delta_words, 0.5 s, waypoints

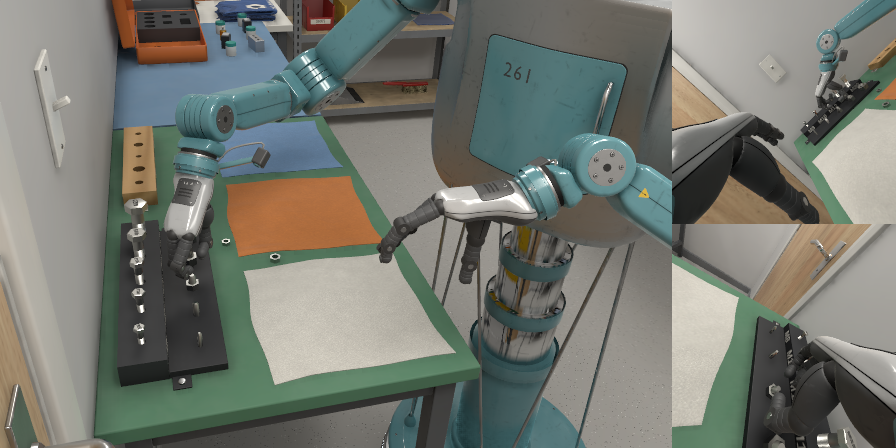R -189 564 765, -1 100 0, -26 0 -97, 16, tips 17 25 106, 17 68 108, 6 43 74. L 128 447 632, -41 91 -6, 90 42 15, 96, tips 15 12 123, 21 -106 124, 4 -106 125. Base. Camera 1430, 2 53 85, 100 -4 0

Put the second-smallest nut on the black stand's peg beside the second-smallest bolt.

R right 31 up 14 away 22 cw 1 open 1t500500500i500500500m500500500 L right 0
